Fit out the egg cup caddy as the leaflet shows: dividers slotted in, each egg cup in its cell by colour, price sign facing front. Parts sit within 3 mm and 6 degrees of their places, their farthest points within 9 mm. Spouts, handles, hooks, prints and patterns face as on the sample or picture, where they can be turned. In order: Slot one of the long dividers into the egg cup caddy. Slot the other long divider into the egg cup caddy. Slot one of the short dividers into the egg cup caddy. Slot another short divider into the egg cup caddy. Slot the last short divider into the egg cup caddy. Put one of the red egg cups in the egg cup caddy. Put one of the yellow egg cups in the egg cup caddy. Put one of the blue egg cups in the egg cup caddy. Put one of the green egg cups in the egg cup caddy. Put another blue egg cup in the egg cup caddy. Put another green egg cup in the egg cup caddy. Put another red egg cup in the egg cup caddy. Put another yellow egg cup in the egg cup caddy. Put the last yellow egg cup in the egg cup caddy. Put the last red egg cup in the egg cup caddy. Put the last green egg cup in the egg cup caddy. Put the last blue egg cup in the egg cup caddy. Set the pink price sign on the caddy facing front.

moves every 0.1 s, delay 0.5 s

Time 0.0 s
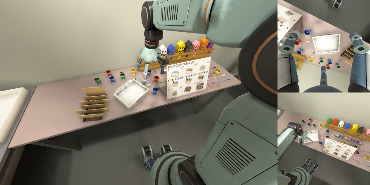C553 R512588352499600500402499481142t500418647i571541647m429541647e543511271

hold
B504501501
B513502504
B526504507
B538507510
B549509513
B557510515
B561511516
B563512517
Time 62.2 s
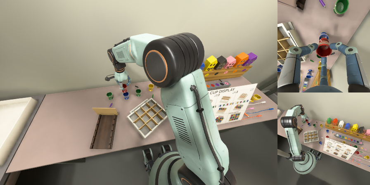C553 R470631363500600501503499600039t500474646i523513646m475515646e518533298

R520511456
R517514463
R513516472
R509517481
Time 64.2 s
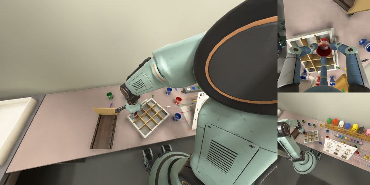C553 R490644316500600500502500600039t500474646i523514646m474515646e532515275

R500503500
hold
hold
Rt500507498i491495497m509493497
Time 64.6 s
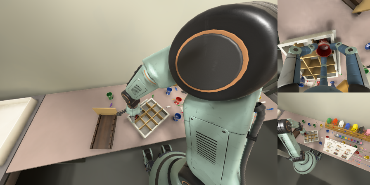C553 R490654316500600500502500600039t500474646i523514646m474515646e527519281

R501500500t500499500i499500500m501500500
Rt500498500i502501500m498501500
R500499500t500496500i503502500m497502500
R500495500t500489500i510506500m491505500
R500489500t500481500i516509500m485509500
R501478501t500486500i513507500m489506500
R503470505m494503500
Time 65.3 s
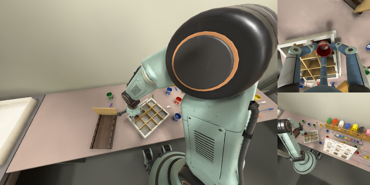C553 R490655316500600500503500600040t500473646i523514646m474515646e526519282

R508468517500497500500
R514470531500494500500
R519477541500492500500
R523483547500489499500
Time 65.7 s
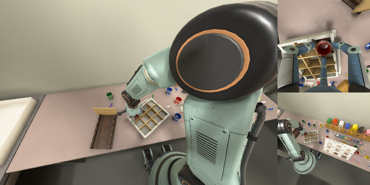C553 R490652316499600500503500600061t500462646i532519646m466520646e527518281

R524489549500488499500
R524493550500488499500
R524496551501487499500
R524500551501487500500
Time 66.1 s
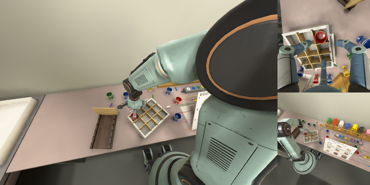C553 R492641321499600500499500600076t500454646i540523646m460523646e534515276

R524504551501488500500
R523507550501488499500
R523510549501488499500
R522513546501489500500
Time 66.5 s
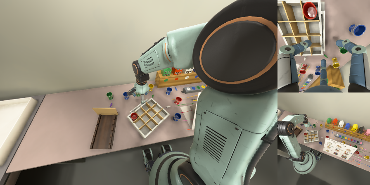C553 R503634344499600499481501598076t500454646i540523646m460523646e536517283

R519515541501491500500
R516517534501493499500
R511518525501496499500
R508518516
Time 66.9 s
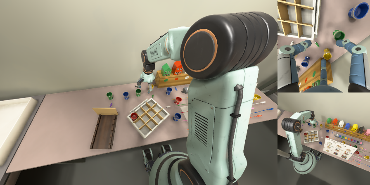C553 R514635366500600500463500593076t500454646i540523646m460523646e536525296

R504515508
R501511504
R500506501
R500502500
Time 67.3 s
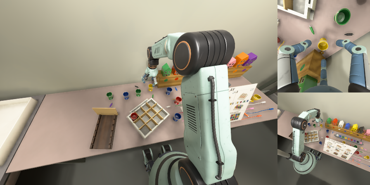C553 R522641384500600500451500587076t500454646i540523646m460523646e538536309

hold
hold
R502508497t500505500i496498500m504498500
R504516495
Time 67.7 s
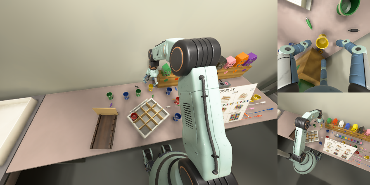C553 R524647388500600500449500586076t500454646i540523646m460523646e538541314

R503520497t500505500m504498500
R501517499t500505500i496498500m504498500
R500513500t500505500i496498500m504498500
R500507500t500505500i496498500m504498500
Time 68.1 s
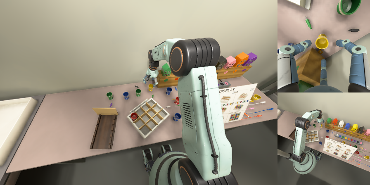C553 R524648388500600501450500586076t500454646i540523646m460523646e538541314

R500504500t500505500i496498500m504498500
Rt500505500i496498500m504498500
Rt500504500i496498500m504498500
Rt500504500i496498500m504498500
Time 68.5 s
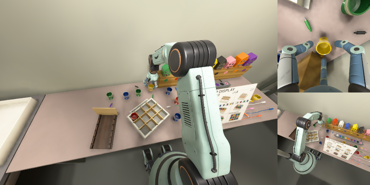C553 R525656387500600500450500586065t500461646i535520646m465520646e538544316

Rt500504500i496498500m504498500
Rt500504500i496498500m504498500
Rt500504500i497498500m504498500
Rt500504500i497498500m504497500
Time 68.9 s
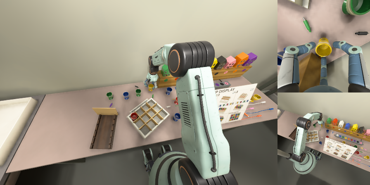C553 R525658387500600500450500586054t500467646i531518646m469518646e538545316

Rt500499500i497498500m499500500
Rt500503499i497498499m504497499
R500499500t500509497i490494496m511493496
R500495500t500515494i484490493m519489492
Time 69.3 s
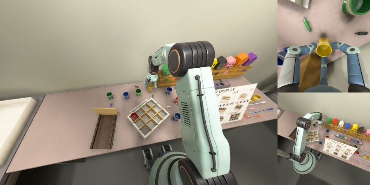C553 R525658387500600501450500586045t500471646i526516646m473516646e538545316

R500488499t500516494i482489492m520489491
R499477496i482490492m519489491
R496467491
R491463479499501500500
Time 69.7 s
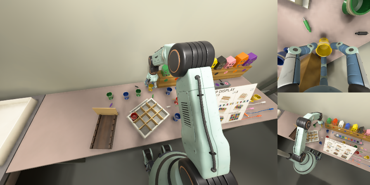C553 R525657387500600501450500586042t500472647i525515646m474515647e538545316

R486463468499502500500
R483468459500503500500
R481474454500504500500
R480479452499504500500
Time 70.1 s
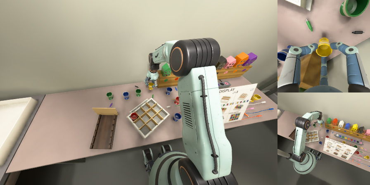C553 R525652386500600501450500586039t500474646i525514646m476515646e538542314

R479482451499504500500
R479486450499504501500
R479490449499503501500
R481497450499503500500
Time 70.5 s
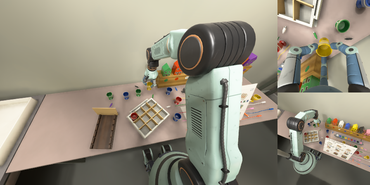C553 R519636371500600501453499588039t500474646i525514646m476515646e538529301

R483504453499503500500
R486511459499502500500
R489515467499502500500
R492517477
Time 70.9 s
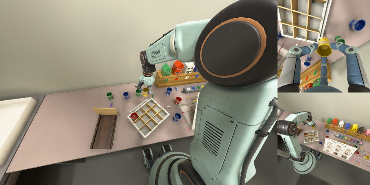C553 R511629353500600501457499590039t500474646i525514646m476515646e538518284

R495517486
R497514493i481491492
R499509498
hold
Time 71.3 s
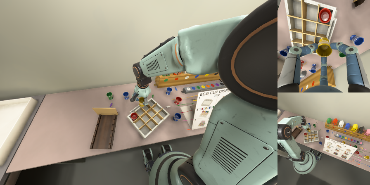C553 R503631331500600501461500592039t500474646i525514646m476515646e539513274

hold
hold
R500506500
R500513500
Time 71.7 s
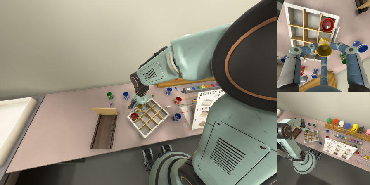C553 R501637325500600500462500592039t500474646i524514646m476515646e537513274

R500521500
R500526500
R500527500
R501525500
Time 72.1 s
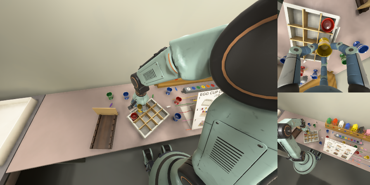C553 R501638325500600500462500592039t500474646i524514646m476515646e537513275

R501518500
R500511500
R500506500
R500503500
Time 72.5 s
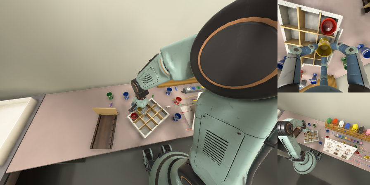C553 R501648325500600500462501593039t500474646i524514646m476515646e534516280

hold
hold
Rt500507498i490495497m509494497
R500500500t500501500i499500500m501500500
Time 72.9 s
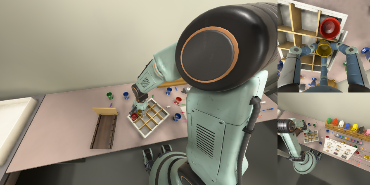C553 R502655325500600500462500593039t500474646i524514646m476515646e531520285

Rt500498500i502501500m498501500
R500499500t500496500i503502500m497502500
R500495500t500488500i509505500m491505500
R500489500t500481500i516509500m485508500
R499479501t500485500i512507500m488506500
R496472505i507504500
R488470515t500498500m498501500
R478472527
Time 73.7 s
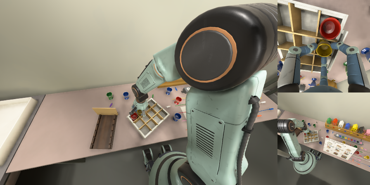C553 R502655325500600500462500593044t500472646i527516646m473516647e530520285

R470478537500500500500
R467487542
R465495544
R465501544
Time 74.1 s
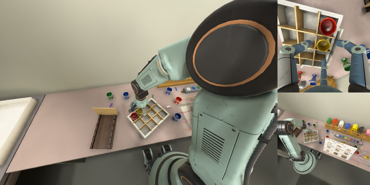C553 R501647326500600500462500592075t500454647i539523646m461523647e533517281

R468508540
R472513535
R477516528
R483518521
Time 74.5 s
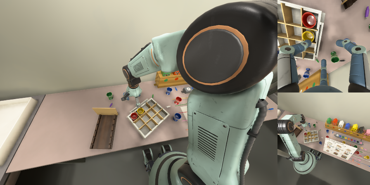C553 R489637341500600500462500592076t500454647i540523646m460523647e529520285

R489517514
R493515509
R497510504
R499505501
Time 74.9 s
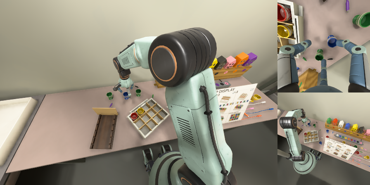C553 R475640358500600499462501592076t500454647i540523646m460523647e519532298

hold
hold
hold
R503508499t500505500i496497500m504497500
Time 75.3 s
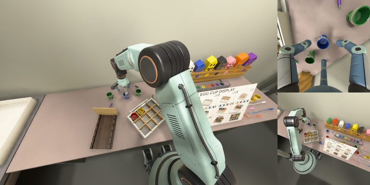C553 R470647364500600499462501592076t500454647i540523646m460523647e514540304

R506516497
R505519498t500505500i496497500m504497500
R502517499t500505500i496498500m505498500
R500513500t500505500i496498500m505498500
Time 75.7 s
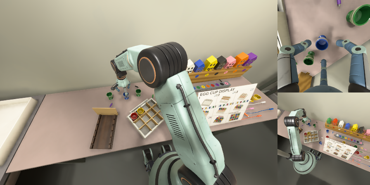C553 R469648365500600500462500592076t500454647i540523646m460523647e514541304

R500508500t500505500i496498500m505498500
Rt500505500i496498500m505497500
R500501500t500505500i496498500m505497500
Rt500505500i496498500m505497500
